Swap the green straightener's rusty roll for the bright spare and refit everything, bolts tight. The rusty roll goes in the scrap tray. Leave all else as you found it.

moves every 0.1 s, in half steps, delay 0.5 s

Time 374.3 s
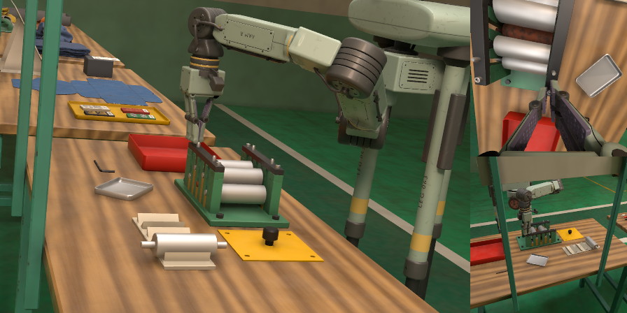C513 R492586677500600500407500462008e565534625

R496500500500628500500e497500501
R495500501500624500500e497500501
R496500502502628501500e499498502
R496500502502626501500e496506500
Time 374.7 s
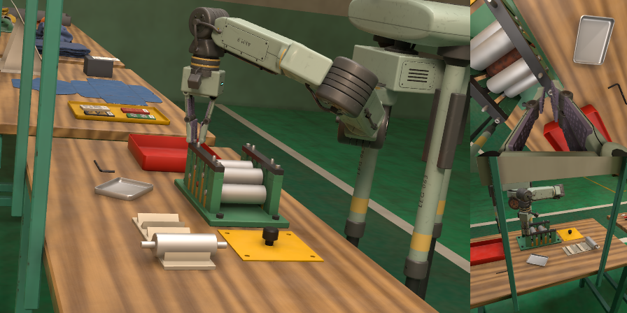C513 R492586676500600500410500545012e562544622

R496500502500626500500e497502501
R498500503500624500500e498496503
R500500504501626498500e497502501
R500500504501624498500e499496502
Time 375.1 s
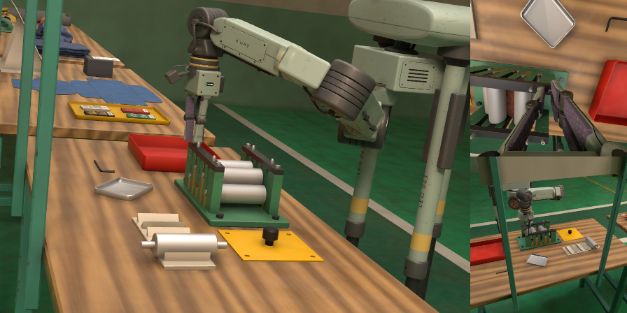C513 R492586676500600499479501598012e561545622

R500500504501626498500e497506498
R501498503500626500500e497500501
R502498504500626500500e498504499
R502498504501626498500e502496501
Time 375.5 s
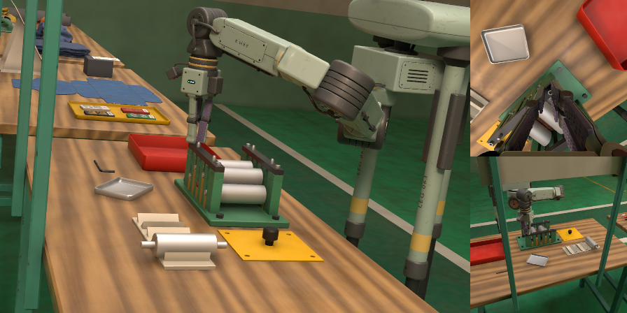C513 R491586676500600499563500577013e561545622

R503498502499624497500e499496502
R503498502498626499500e500498500
R503498499500624500500e500500500
R503498499501626498500e498504499
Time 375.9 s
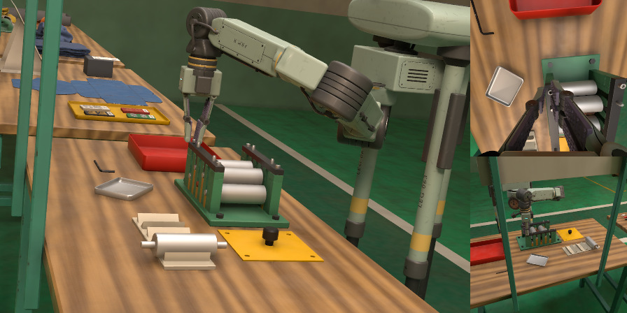C513 R491586677499600500600501499013e560545622

R504498498499622497500e502496501
R502498497498624499500e497502501
R502498497498626499500
R500498496500616500500
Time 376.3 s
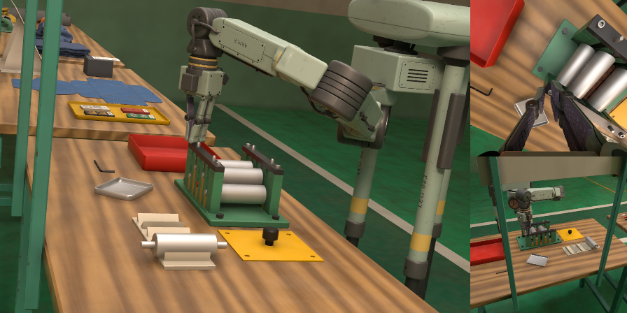C513 R491586677499600500561500421013e560545622

R499498497500574500500
hold
hold
hold
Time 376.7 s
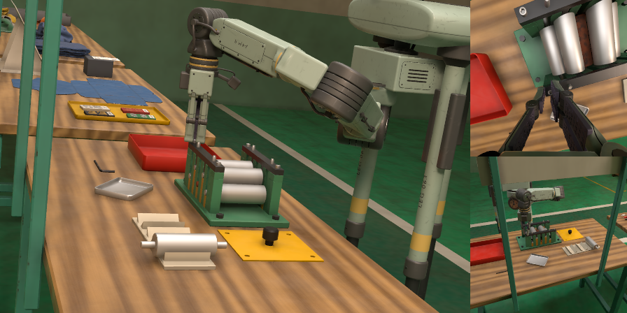C513 R492586677500600500477500403013e559548622

R497498498499452502493e510474503
R497498498497404501500
R497498498498380499500
R497498501500378500500
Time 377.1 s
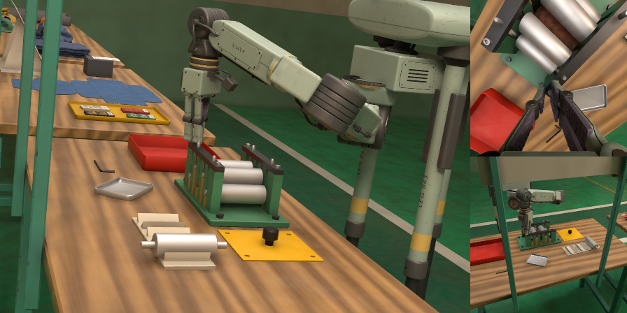C513 R492586677500600500447501415013e557552621

R498498499499378502500e524444514
R498498499499380502500e519450516
R498498499500380500500e509476508
R498498499500380500500e502496501
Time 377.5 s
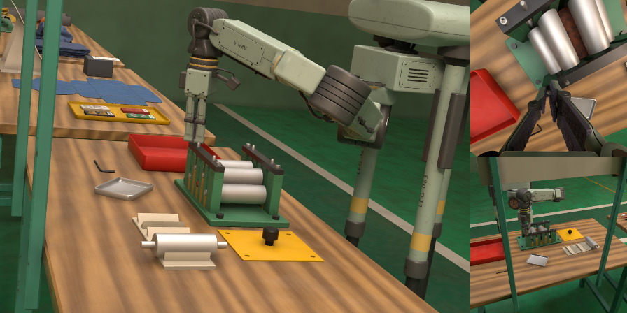C513 R492586677501600500499500400006e560545622

R498498499500382500500e501494503
R498498499500380500500e500500500
R499498497500380500500e497506498
R501498498500380500500e498504499
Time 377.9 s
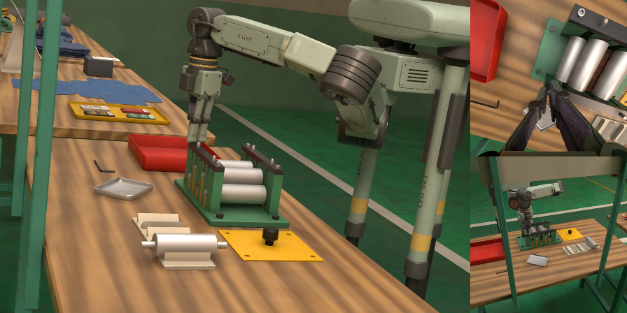C513 R491586677500600500577500436006e564536624

R501498498499382502500e498504499
R501498498499380502500e503494502
R500500500500380500500e500500500
R500500500500378500500e502498501
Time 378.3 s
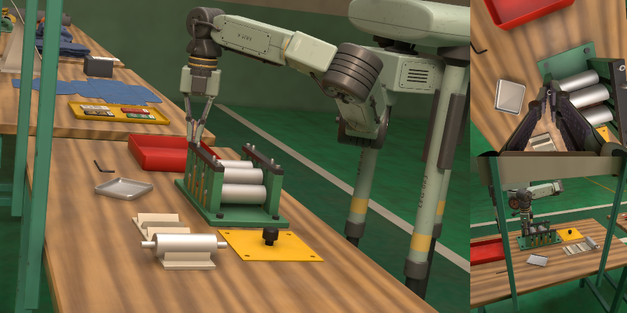C513 R491586676500600500598500518006e564537624

R500500500500378500500e503500499
R502500501500382500500e503500499
R502500501500380500500e504494500
R502500501499380502500e500500500
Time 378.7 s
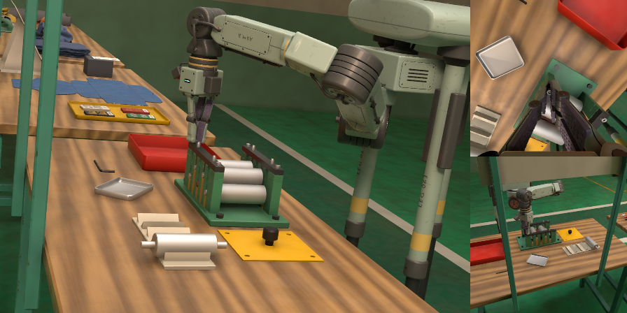C513 R491586676500600500550500586005e564537624

R501498503499378502500e499506497
R499500502500380500500e500500500
R499500502500380500500e498502499
R499500502500380500500e502494501
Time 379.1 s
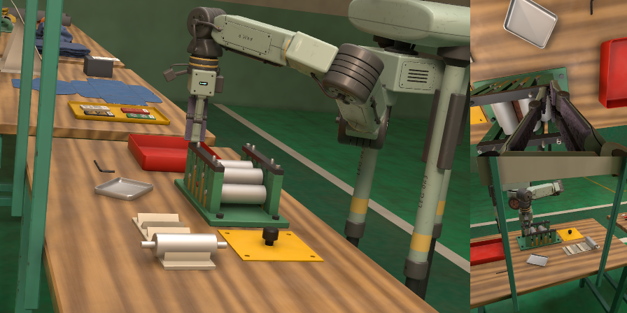C513 R492586676500600500466500594005e564536624

R499500502500380500500e500500500
R499500502499386502500e504488505
R499500502499416502500
R497500501500458500508
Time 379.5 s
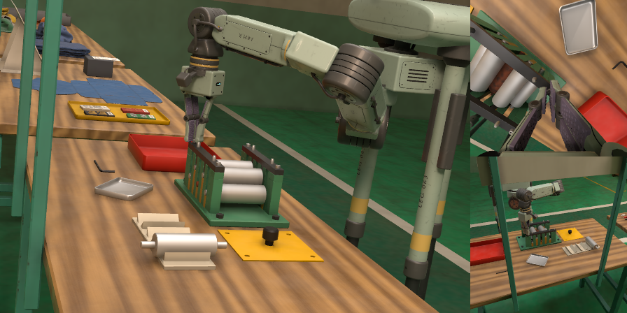C513 R492585676500600500406500534005e564537624

R498500499500528500500
R498500499500588500500e483542485
R497500498500618500500
R495500497502622501500
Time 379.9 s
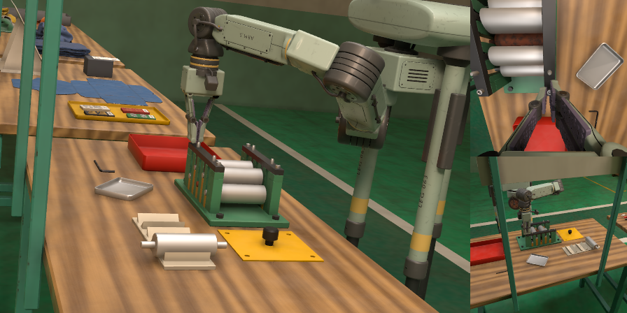C513 R492585677500600500409500458005e565534625

R496500500502626501500e488532493
R496500500500626500500e490520497
R496500500500624500500e497500501
R496500500502628501500
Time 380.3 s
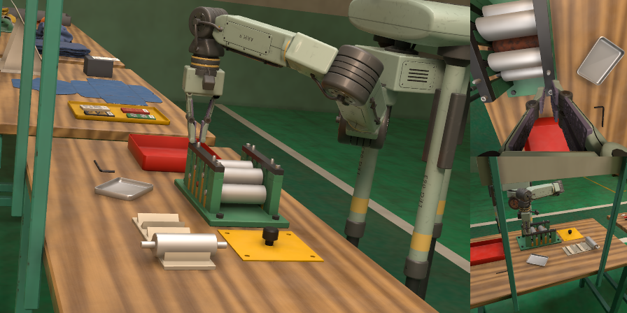C513 R492585677501600500400501503012e563540623

R496500502502626501500e500500500
R496498502500626500500e499498502
R496498502500624500500e499494502
R498498503500626500500e499496502
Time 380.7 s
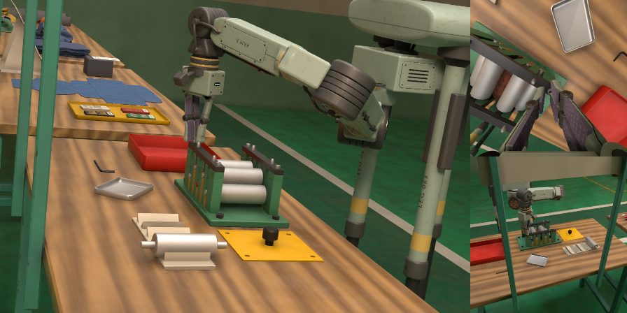C513 R492585676501600500439501579012e561544622

R498498503502626501500e497500501
R500498504501628498500e499496502
R500498504501626498500e496506500
R501498503501626498500e500500500
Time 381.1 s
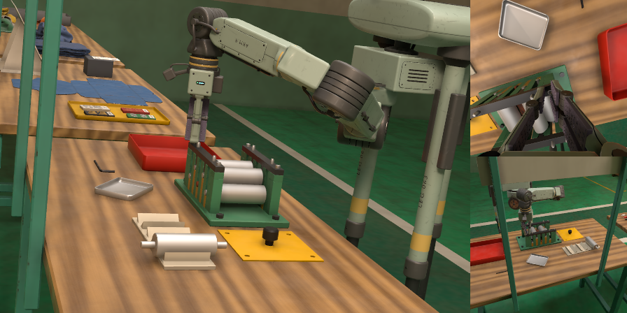C513 R491586676500600499524501597012e561545622

R501498503501626498500e498504499
R502498504500628500500e502496501
R503498502501626498500e502496501
R503498502501624498500e500498500
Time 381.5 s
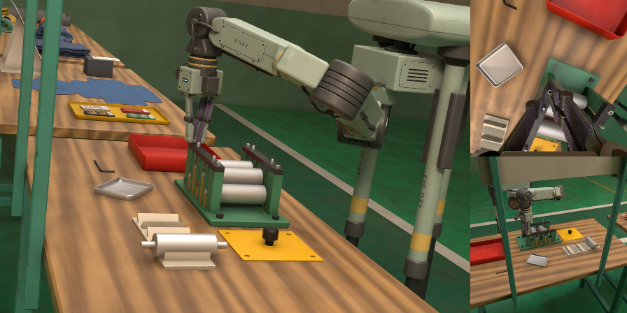C513 R491586676500600499591500542013e560545622

R503498499501624498500e498502499
R503498499500622500500e498504499
R503498499498624499500e502496501
R502498497498624499500e497502501
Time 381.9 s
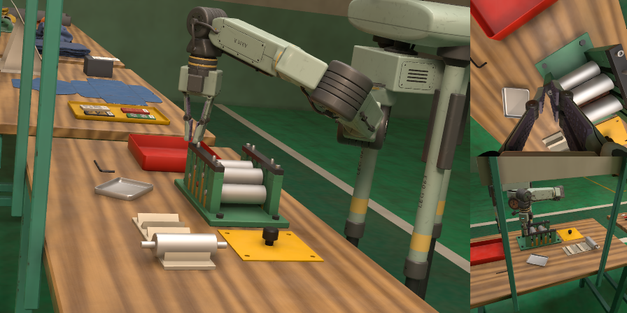C513 R491586677500600500590500455013e560545622

R502498497498622499500
R502498497500614500500
R499498497500574500500
R498498496499526502500
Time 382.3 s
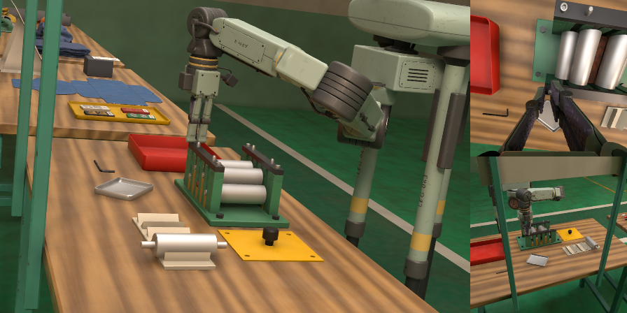C513 R491586677500600500520500402013e560545622

hold
hold
R497498498500452500494e510474503
R497498498499402502500
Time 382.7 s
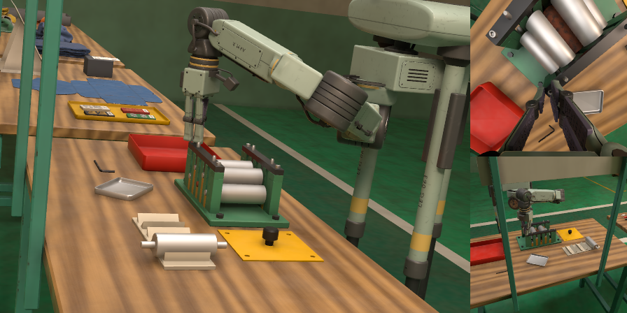C513 R492586677501600501449501414012e557551621

R497498498497380501500
R498498499500380500500
R498498499500378500497e521444515
R498498499499378502500e519450516
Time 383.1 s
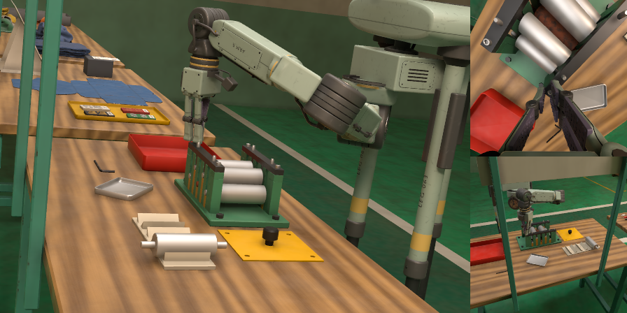C513 R492586677501600501457501410012e558550621

R498498499498378499500e508474510
R498498499500378500500e499498502
R499498497500380500500e500500500
R499498497499378502500e499504497
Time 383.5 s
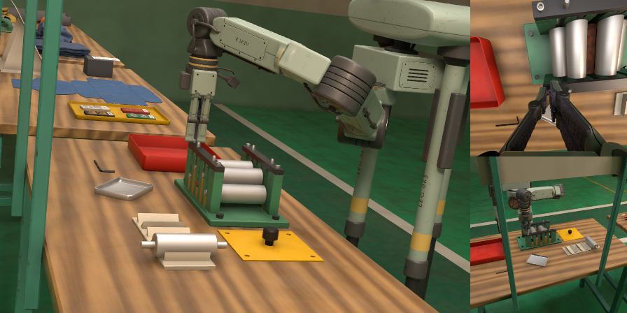C513 R491586677500600501541500409006e563540623

R501498498500380500500e498504499
R501498498500380500500e502498501
R503498499500380500500e500500500
R503498499500382500500e503494502
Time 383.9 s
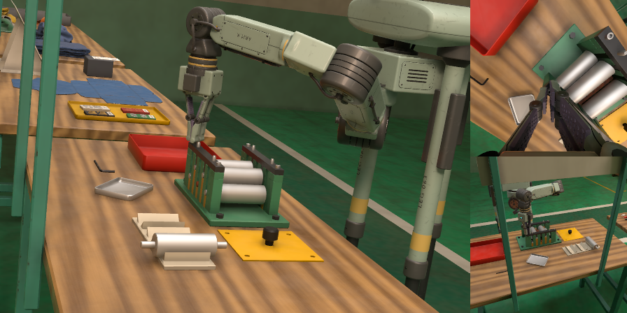C513 R491586677500600500597500474003e564536624

R503498499500378500500e503500499
R503498502500378500500e502498501
R503498502500378500500e500498500
R502498504500378500500e500500500
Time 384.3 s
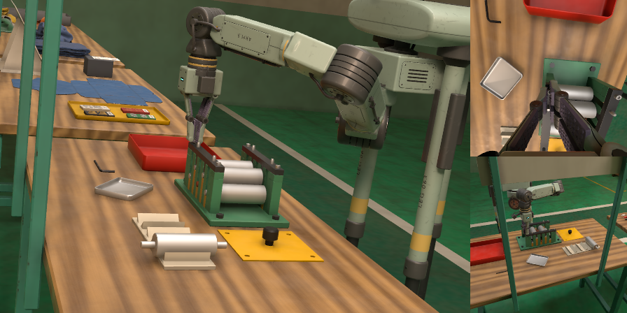C513 R491585676500600500582500557002e564537624

R501498503500380500500e500500500
R501498503500382500500e498504499
R500498504499382502500e498502499
R500498504499380502500e503498499
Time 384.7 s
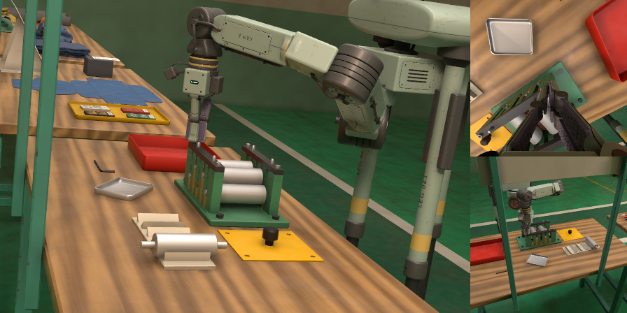C513 R492585676500600500509500600002e564536624

R498498503501378503500e500500500
R498498503501382503500e503494502
R496498502501382503500e499498502
R496498502500384500500e501488505
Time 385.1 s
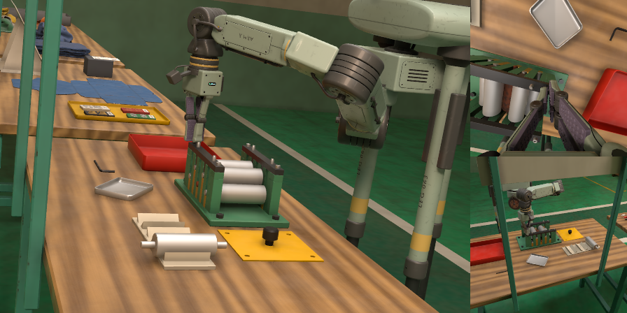C513 R492585676501600499429501571002e564537624

R495498501500414500500
R496498500499450502508
R496498500499478502500
hold
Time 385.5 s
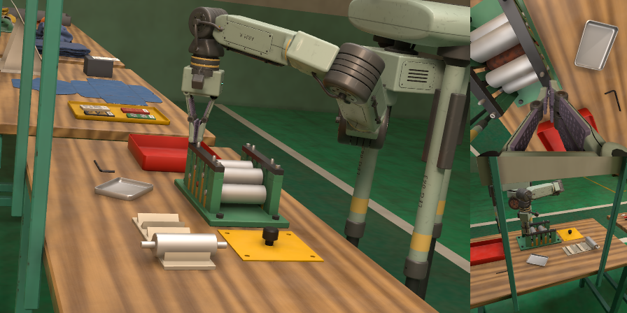C513 R492585677500600500400500492002e565536624

hold
R493500496
hold
hold
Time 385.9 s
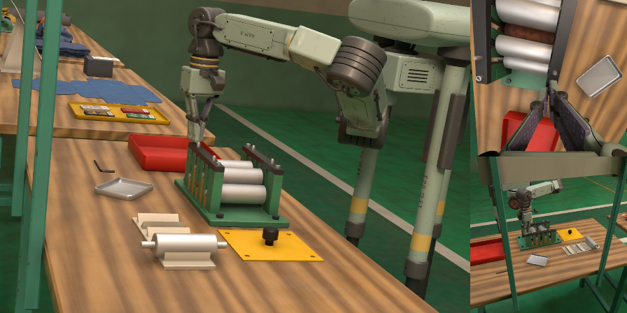C513 R493585677501600500413501450004e566532626

hold
R495494497501546503500
R495488497501592503500e483542485
R495484497499614502500e477550484
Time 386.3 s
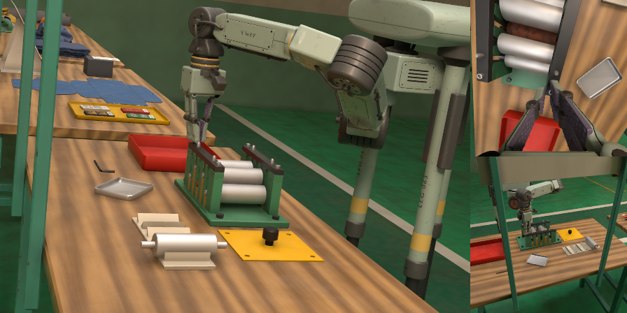C513 R493585677501600500414501450012e566532626

R497478498499616502500
R497474501501614503500
R501470503502618504500e496506500
R509468508502618504500e511484502
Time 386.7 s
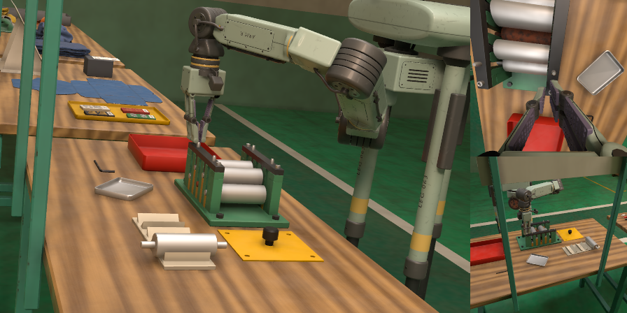C513 R493585677501600500402501479012e564537624

R520466514502618504500e512488500
R529464522505618503500e513494498
R542462527504620500500e514498497
R509492505499496502500e500500500 B500500500
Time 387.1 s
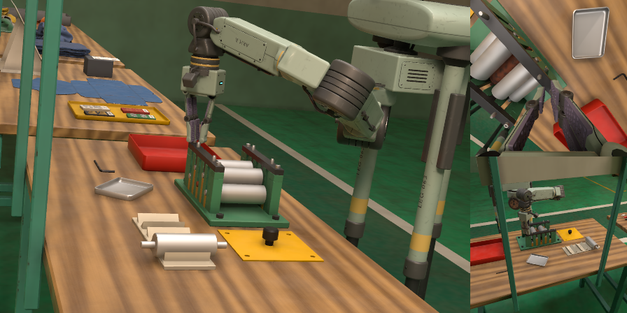C513 R493585676502600499417502556013e561544622

R511490504501468498500e497498501
hold
hold
hold
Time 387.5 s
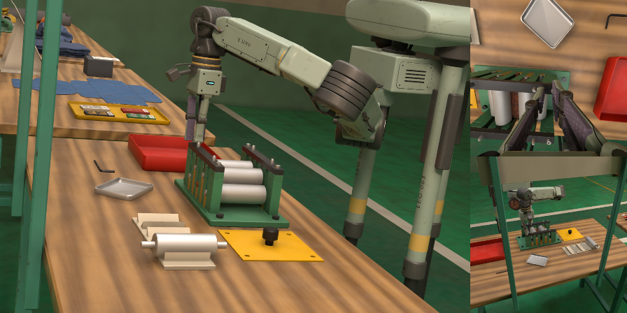C513 R492585675497600497482503598013e563544621

R509492505
hold
R505494503
hold
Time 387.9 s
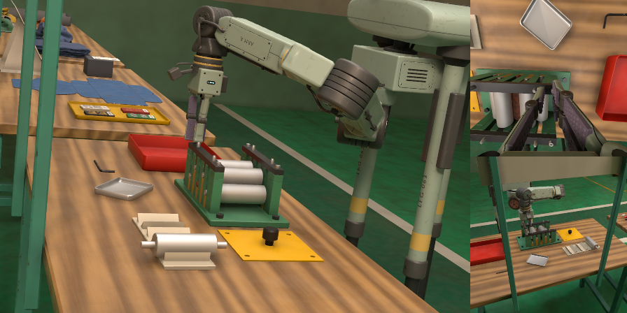C513 R493585674497600496467503595014e563543622

R503496502
R501496505504502498500
R500498507505502496500
R500498512508502495500
R499498513508504495500
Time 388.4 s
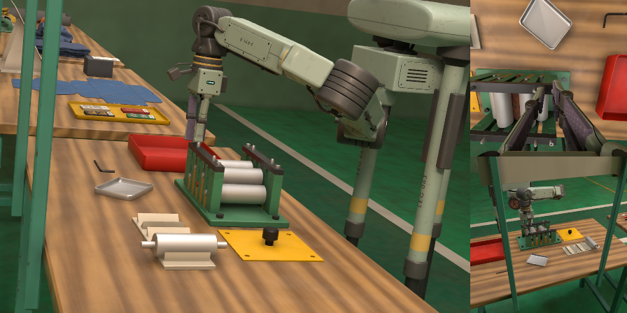C513 R492585674498600496468503595014e563544621

R499498513
hold
hold
hold
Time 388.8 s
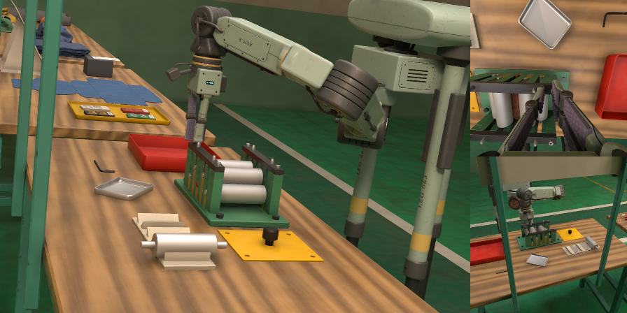C513 R492585675499600498468502595013e562545621

hold
R499496509
R496496511
R493496512
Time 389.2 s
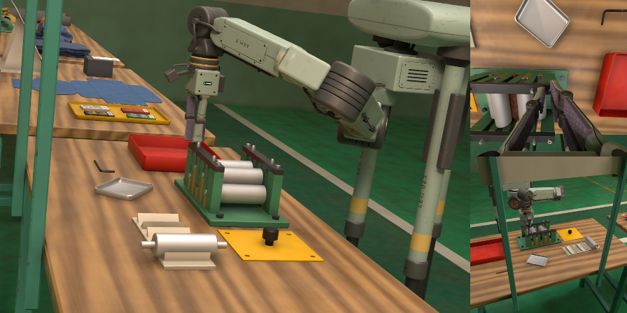C513 R492585675500600500468500595012e561545622

R493496512
hold
hold
R500494512
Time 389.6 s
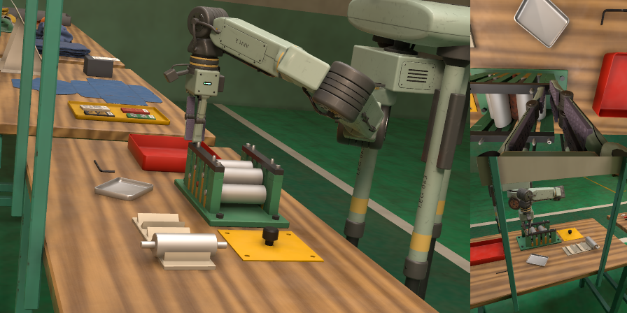C513 R492585676501600500468500595012e561545622

R505494512
R507494511
hold
R503494511503502499500
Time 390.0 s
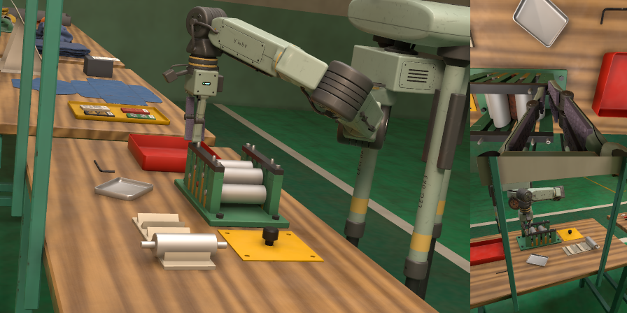C513 R492585676502600500469500595011e560545622

R499494509
hold
hold
hold
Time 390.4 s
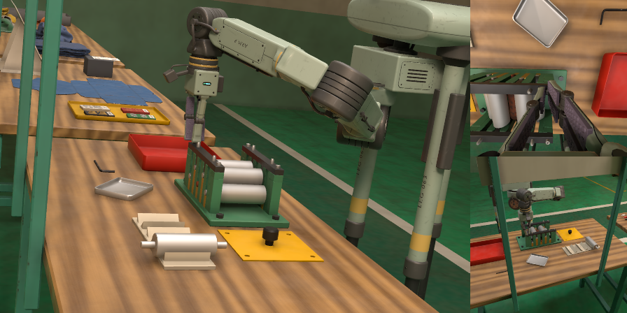C513 R492586676500600500468500595011e560545622

hold
hold
R499490509
R498486508
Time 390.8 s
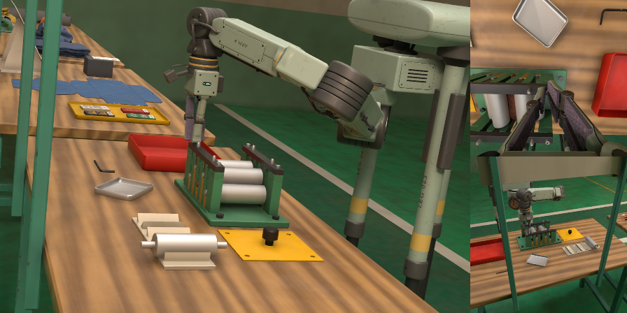C513 R492586677501600500468500595011e560545622

R496484507
R493480508
R497478510
R501474510
R505474512
R506472513
R507470516
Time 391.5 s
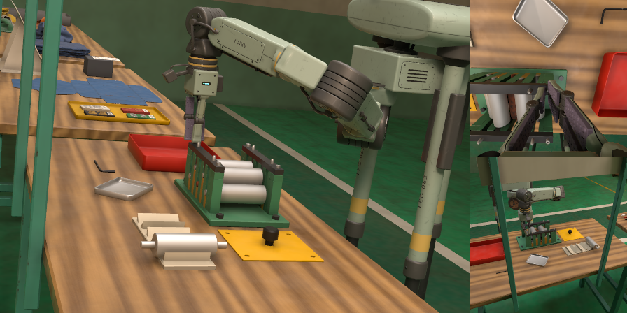C513 R492585676502600500468501595011e560544622

R505470515
R502470515
R499472513
hold
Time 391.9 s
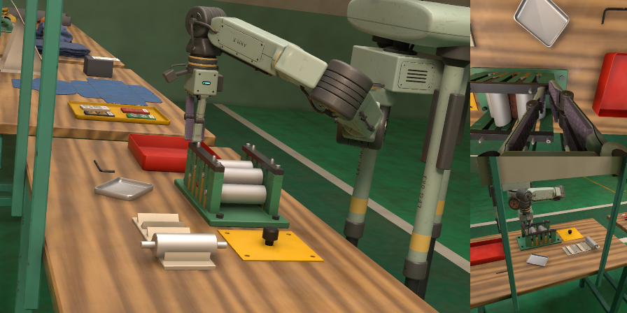C513 R492585676502600499468501595011e560544622

hold
hold
hold
hold
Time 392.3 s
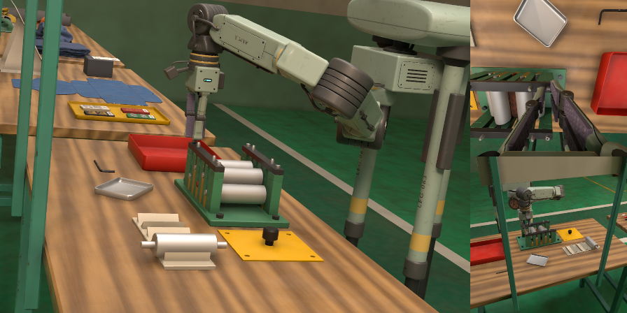C513 R492581678501600500469500595014e560542623

R498500499
hold
hold
R499502497500548500500e502498501
